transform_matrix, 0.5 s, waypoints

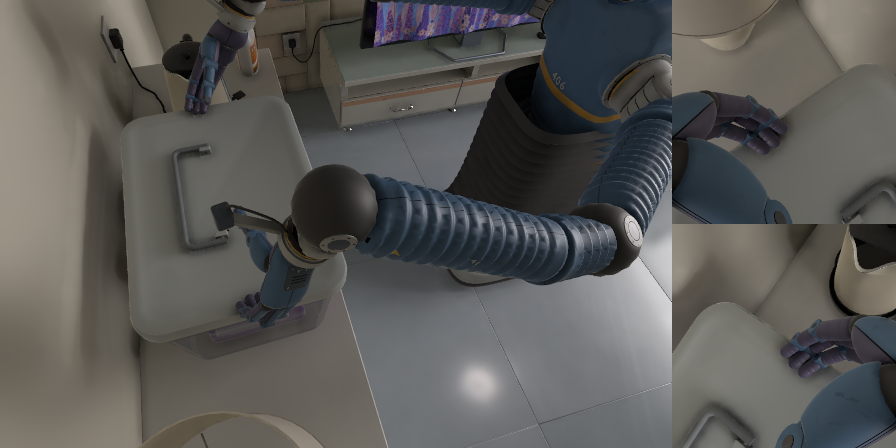R 1047 113 1107, 45 71 -54, 28 -69 -67, 116, tips 15 -27 139, 23 111 142, 8 107 142, -5 103 138. L 1018 456 1110, 39 -68 -62, -14 -71 70, 116, tips 15 27 139, 23 -110 142, 8 -103 142, -6 -102 138. Camera 978 763 1660, -16 -51 -84, -96 26 2
right matrix: 0.852 0.276 0.446 1.047 -0.150 -0.687 0.711 0.113 0.502 -0.672 -0.544 1.107; gripper: 0.116; thumb: 0.015 -0.027 0.139; index: 0.023 0.111 0.142; middle: 0.008 0.107 0.142; ring: -0.005 0.103 0.138
left matrix: 0.909 -0.140 0.392 1.018 0.187 -0.705 -0.684 0.456 0.372 0.695 -0.615 1.110; gripper: 0.116; thumb: 0.015 0.027 0.139; index: 0.023 -0.110 0.142; middle: 0.008 -0.103 0.142; ring: -0.006 -0.102 0.138

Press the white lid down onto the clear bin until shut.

right matrix: 0.858 0.266 0.438 1.051 -0.167 -0.662 0.730 0.118 0.485 -0.700 -0.524 1.100; middle: 0.003 0.116 0.141; ring: -0.019 0.126 0.134
left matrix: 0.913 -0.132 0.386 1.023 0.205 -0.670 -0.714 0.452 0.352 0.730 -0.585 1.100; index: 0.023 -0.111 0.142; middle: 0.002 -0.124 0.140; ring: -0.020 -0.127 0.133
